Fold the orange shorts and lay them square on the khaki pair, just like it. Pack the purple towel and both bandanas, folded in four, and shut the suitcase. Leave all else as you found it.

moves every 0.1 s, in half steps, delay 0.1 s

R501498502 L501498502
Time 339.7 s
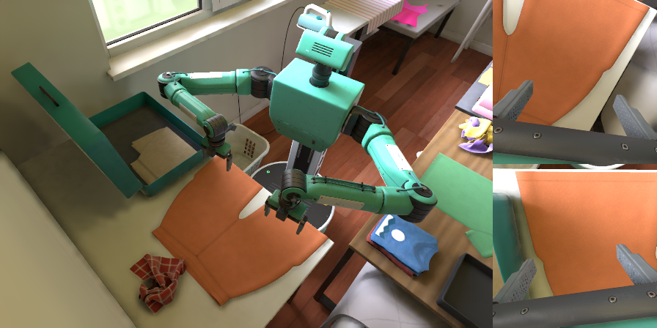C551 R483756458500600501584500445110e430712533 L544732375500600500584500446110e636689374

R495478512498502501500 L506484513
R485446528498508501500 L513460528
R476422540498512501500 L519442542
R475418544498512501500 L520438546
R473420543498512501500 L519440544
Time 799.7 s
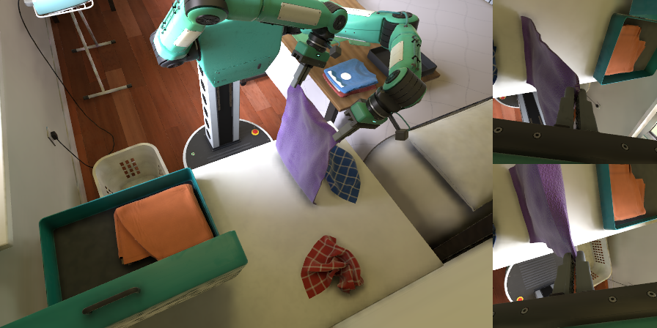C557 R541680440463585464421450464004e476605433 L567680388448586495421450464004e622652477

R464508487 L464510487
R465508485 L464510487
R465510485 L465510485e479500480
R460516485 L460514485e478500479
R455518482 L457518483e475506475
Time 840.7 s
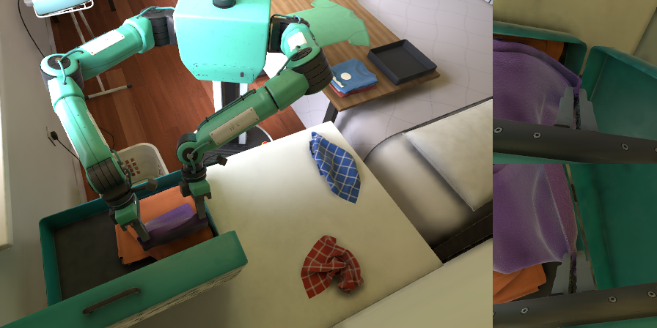C557 R433722329532586460530451418005e369664432 L472722346510586450542451424004e543640414

R515534472 L518536471
R510522482 L514522483
hold
L501496503
hold
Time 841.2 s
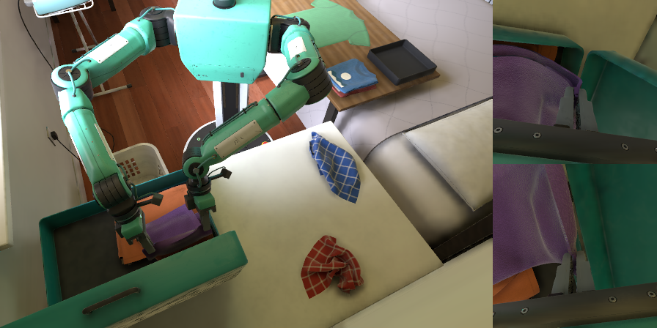C557 R436730323532586460530451418005e375670428 L475729340510586450542451424004e544646412

hold
hold
hold
hold
R503486499504500502500 L505486498504500502500
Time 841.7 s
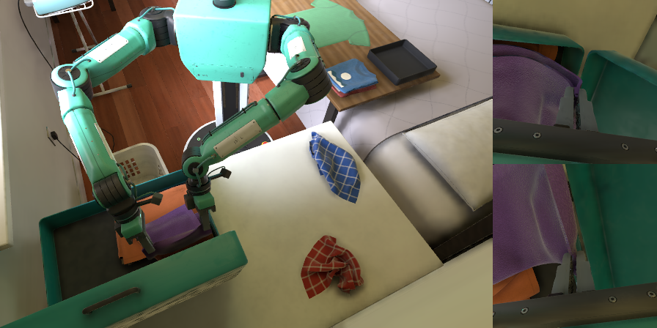C557 R436729324532586460530451418005e375670428 L475729340510586450542451424004e543646412

R506476494507500504500 L506478494507500504500
R508472490507498504500 L509474491507500504500
R507474492507498504500 L509474491507500504500
R504474493509498505500 L508472490507500504500
R504472493508500507500 L507474492509500505500
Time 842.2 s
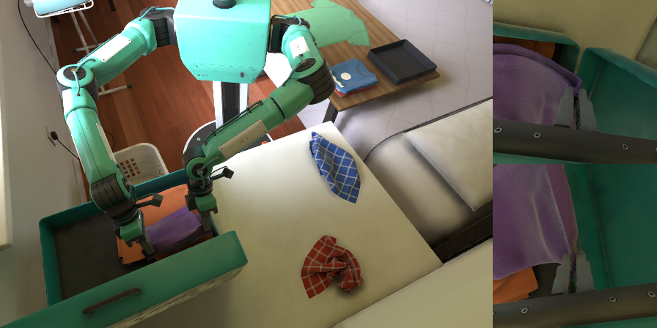C557 R437724321530589465532456416005e381668426 L476724338507589455543456421004e546646412

R505472491508500507500 L507474492509500505500
R504474493507498504500 L507476492507500504500e500504500
R502482496505498503500 L504484497505500503500e496502500
L502492501
hold
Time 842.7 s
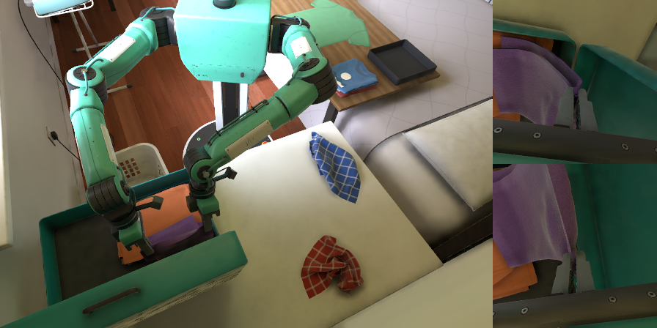C557 R438719319527592471535463414005e389666423 L477719336504592460544463418004e547646412

hold
hold
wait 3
R498522508495502497500 L500522509495500497500
R497548514489504494500 L496548516489498494500
R493562517488502493500 L493562521488498493500
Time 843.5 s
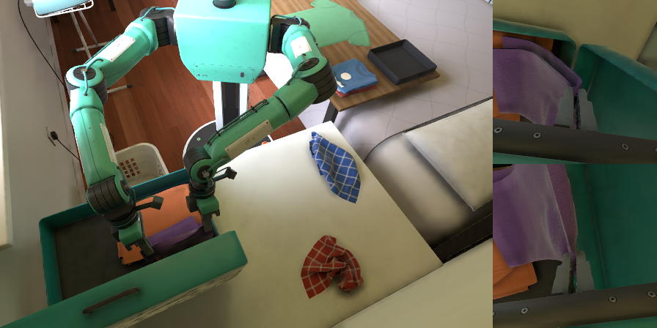C557 R438719319527592471534462414005e388666423 L477719336504591460544462418004e547646412

R490560518488502493500e461526513 L493558521488498493500e478516495
R490558526488502493500 L492556527489498496500e474510497
R487554536489502496500 L487554536489498496500e479524493
R483552543489502496500 L484552541489498494500e485538490
R482552541489502494500 L484550541489498494500
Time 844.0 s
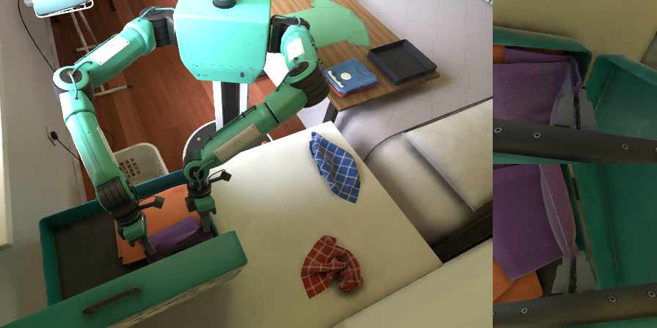C557 R435736325532586460530451418005e375672428 L474736342510586450543451424004e543649411

R483548539491502495500 L486544538490498497500
R485542540495500497500 L486538538
R485536540495500497500 L488536539496498498500e485530494
R486536538 L489536537496498498500e491544491
R486532534 L490530531496500498500e495538493
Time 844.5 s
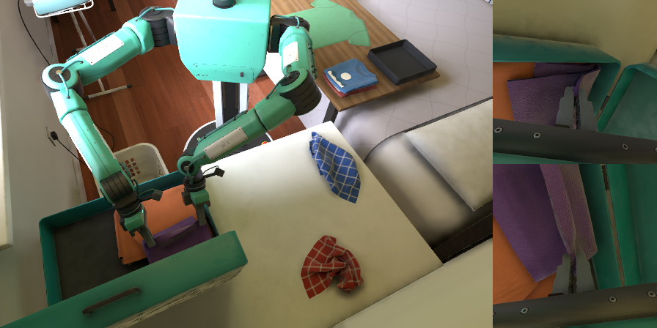C557 R431748334534582454527444422005e363675435 L469748352513582444542445428004e538655409

R489526528498500499500 L492524527
R490522526 L493520526
R491520525 L494520524
R496512516 L497510514
hold
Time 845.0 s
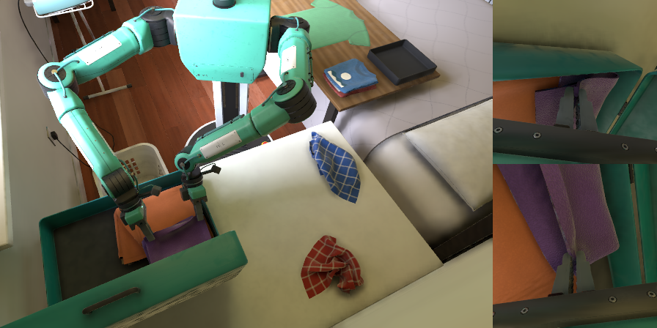C557 R428755341534581453527443422005e358677439 L466755359513581443541443429004e536661408

hold
hold
R499500506 L502500508
R498504508500502500510 L500504513497498501510
R499502511500502500504 L499502515497498501505
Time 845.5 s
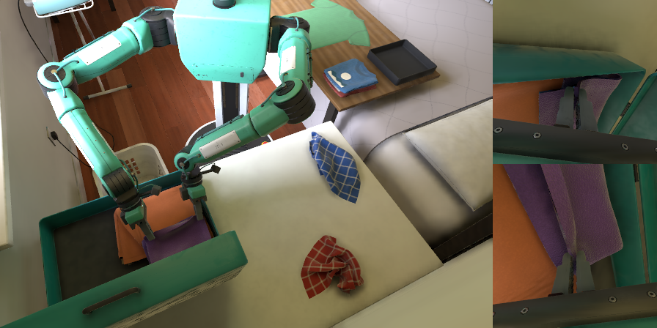C557 R427756342534581453527443422005e358678439 L466756359513581443541444429004e536662408

R499496511500500500503 L498496512500500500503
R499490511 L497492510
R499490511500500500511 L497492510500500500509
R499492511 L499492511
R499492511499500502509 L499492511500500500509
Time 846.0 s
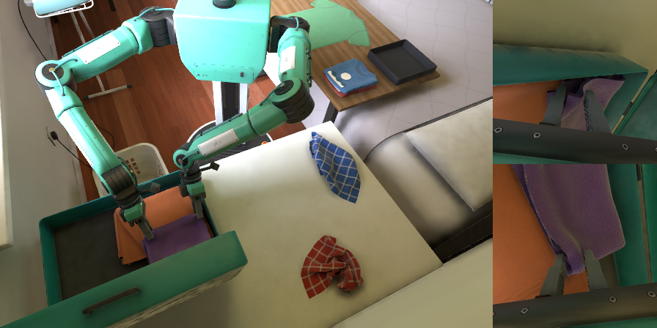C557 R426756344534581453526443422026e356677441 L465756362514581443542443429026e535661408

R499492511 L499492511
R499492511500500500509 L499492511500500500509
R498494512 L497492510
R498490512 L497490510
R496484516 L496484516502500501500e496488503
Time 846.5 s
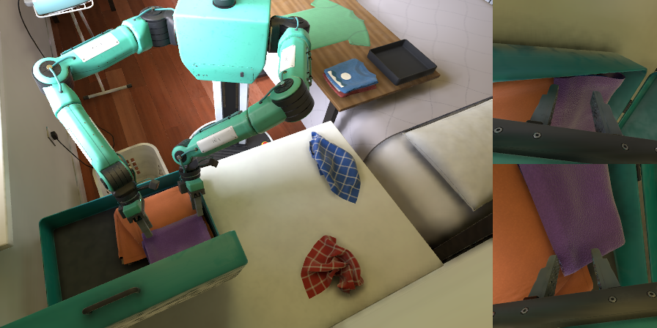C557 R425754346534581453527443422044e354676443 L464754364514581443542443429044e534660409

R493476521504500502500 L493476521504500502500
R491470525 L492470523504500502500
R493464521505498503503 L495466522505500503503
R498448512514496508500 L508446514512502507500
R504424500521496511504e527456480 L521426507522504510504
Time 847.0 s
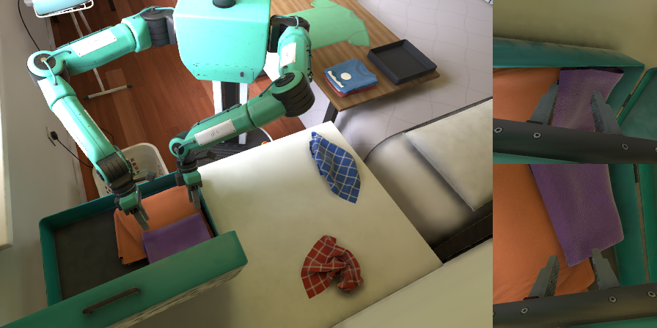C557 R423748351533583455527446421047e351672446 L462748369513583445542446427047e535656410

R512412495526496512500 L530412503526504512500e573462508
R510408494526496512504 L532410504526504512504e568468510
R505410496526496512500 L528410506526504512500e565476510
R505416496523496512500 L525418504524504511500e557486508
R505446498516498509500 L517446502517502507500e534494505
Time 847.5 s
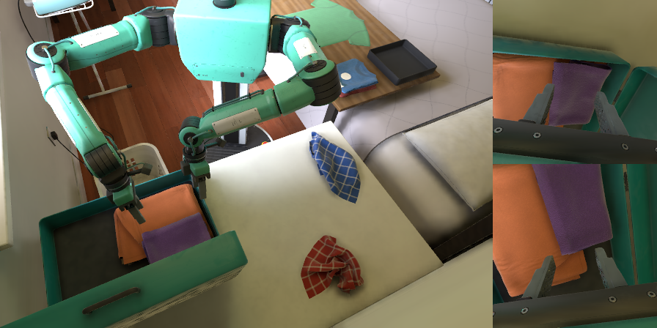C557 R424727350526593475535467412055e359660441 L468727370502593464544467417055e553647412

hold
hold
R499500502
hold
hold
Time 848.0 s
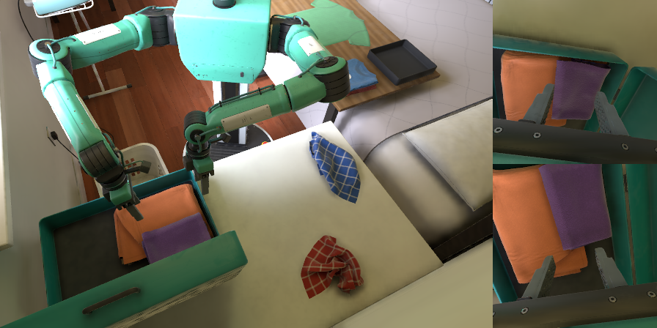C557 R424721350523596482537474411055e363657439 L470721370499596471544475414055e557645413

hold
hold
hold
R512490536504508505500 L517492523506502501500
R522482572510514510497 L535486544510506503497
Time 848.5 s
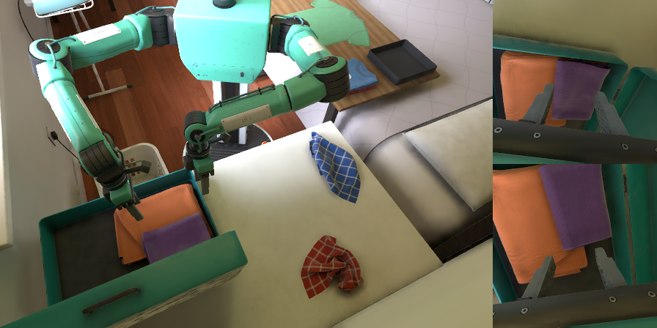C557 R424721350523596482536475410055e363657439 L470721371499596471544475414055e557645413

R526476590512518511500 L544482553513506505500
R526476590512518511500 L544482553514506503500
R524480586513518509500 L541484550515508501500e548498512
R523482583515516510500e508464511 L539486549515508501500e548498512
R524480586514518512500e510462510 L540484552515506501500e550502513
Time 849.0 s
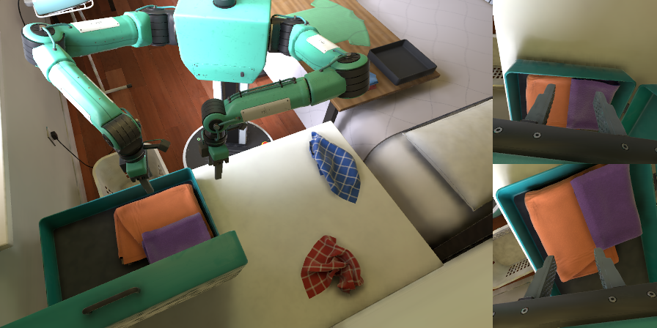C557 R431716372511599489523487404052e360648444 L481717384495598483539487409052e570645416

R527478588512518511497e510464510 L542484553514506503497e549504515
R526480590512518511500e509468509 L542484553514506503500
R523480583513516509500e512470507 L539484549515506501500
R513486551508510507500e511482501 L524490531
R506494519504504502500 L508496511504502500500
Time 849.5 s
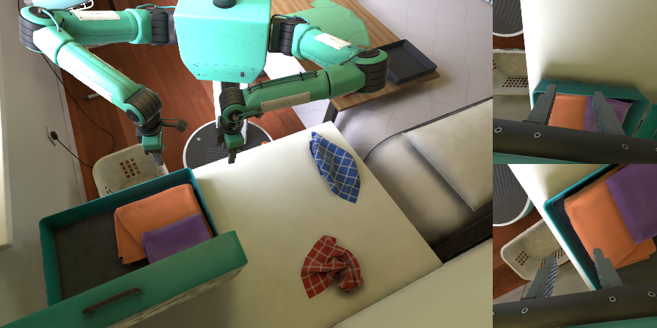C557 R437710394500600499509499400049e362638447 L491713397492600496534499406049e583644420

hold
hold
hold
hold
R501498503
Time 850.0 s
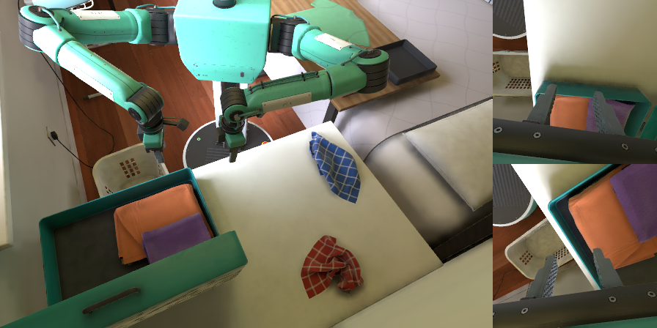C557 R437710394500600500508500400049e363637447 L491713397492600497534500406049e584645421

L501498503
hold
R499500502 L499498502
hold
R499498502
L501498503
hold
B500500503
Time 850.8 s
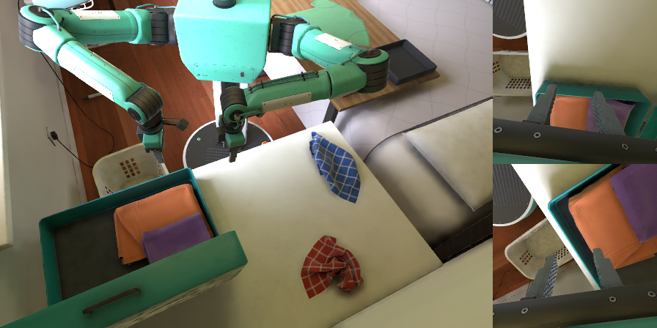C557 R437711394500600500508500400049e362637448 L491713397492600497534500406049e584645421

B500500513
B500500528
B500500543
B500500556
B500500565
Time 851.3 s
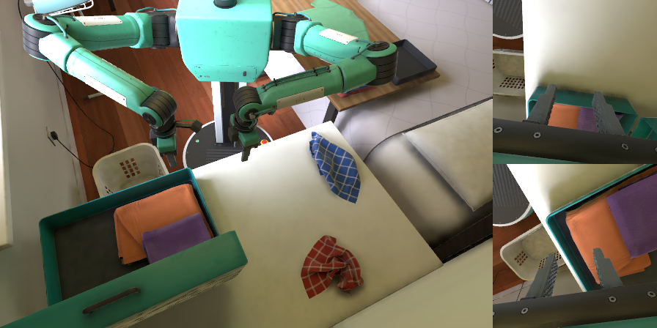C557 R446711391500600500515500401049e369637439 L500713398492600497540500409049e592645428

B500500572
B500500575
B500500575
B500500571
B500500565
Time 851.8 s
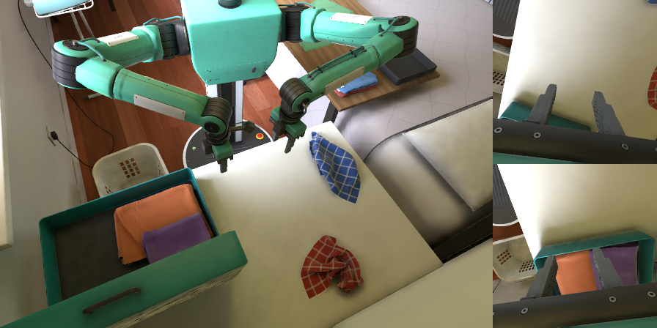C557 R487710386500600500543500410049e395637412 L537713407493600494564500424049e614645459

B500500555
B500500542
B500500528
B500500513
hold
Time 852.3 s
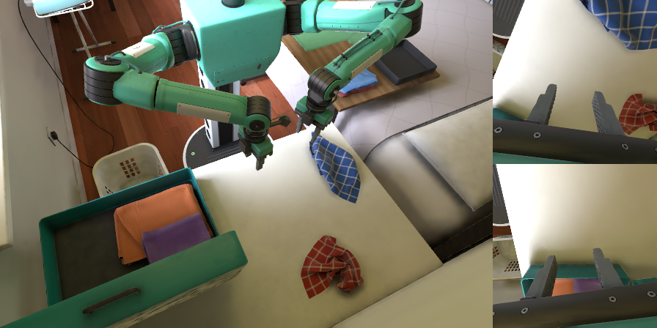C557 R510710388500600500556500417049e418637398 L555713417494600493576500435049e625645483

hold
hold
hold
hold
R500500509507504488500 L526516487499506497500
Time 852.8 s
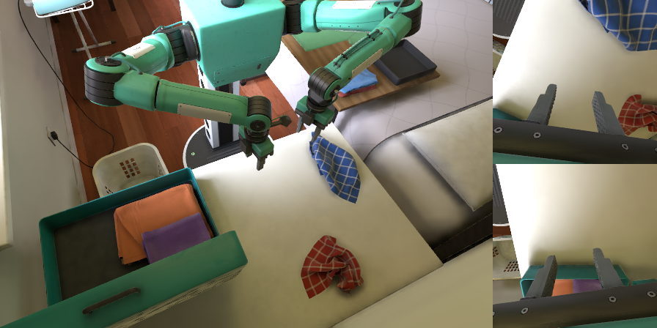C557 R510710388500600500557500418049e419637397 L555713417494600493576500435049e625645484

R501504514513508475503 L551534473498512495500
R500506516516510470500 L565544465499514493500
R500504516516508470500 L565542465499514493500
R502502517516508470500 L564542466499514493500e504524493
R502502517518508471500 L564542466499514493500
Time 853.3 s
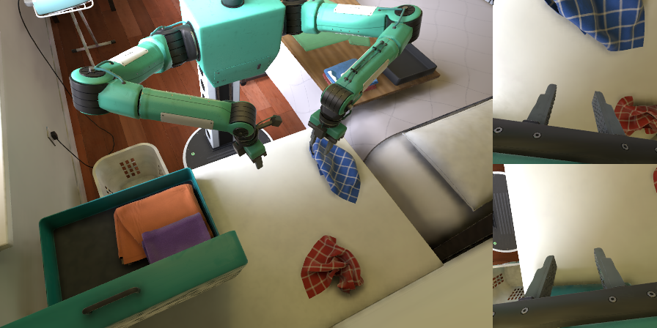C557 R510712391522597511551498414052e408644397 L569722409498600494568497427049e628651484

R500502516518508471500 L562540466499512493500
R500502516516510470503 L562542466499512493500
R501502514516510470500 L565542465498514492500
R502502517516508470500e458542509 L561540467497514494500
R503504515516504470500e460540510 L548540474497512496500
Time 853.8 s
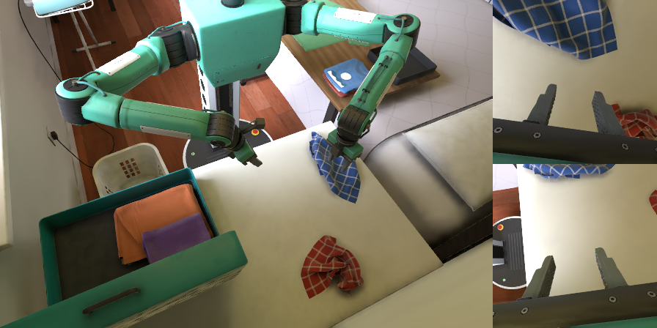C557 R511713394548585522543499410055e394656399 L586734400504600493559492419049e629658483

R503508515515502469500 L533540481497510496500
R501510514515500467500 L527540485496510498500e497520489
R500508513515500467503 L524540486496510498500
R500508512515500467500 L524540486496510498500
R502508513515500467500 L524540486496508498500
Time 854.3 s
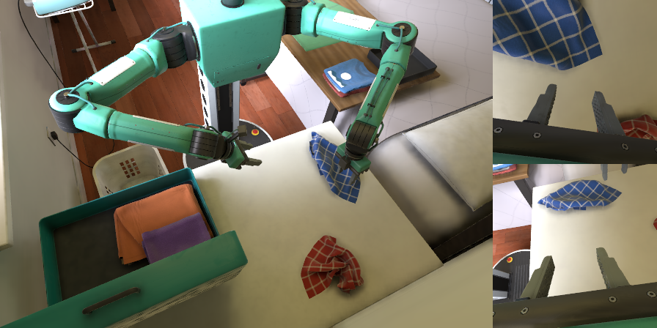C557 R511715398570564532542500409058e384668402 L595745394505599491550489414049e629664481

R501508514515500467500 L527542485496508498500
R500506513515500469500 L527540485496510498500
R498506512513500468500 L527542485496510498500
R499506511513500468503 L523538487498508499500
R499504506509500480500 L515524493498506499500
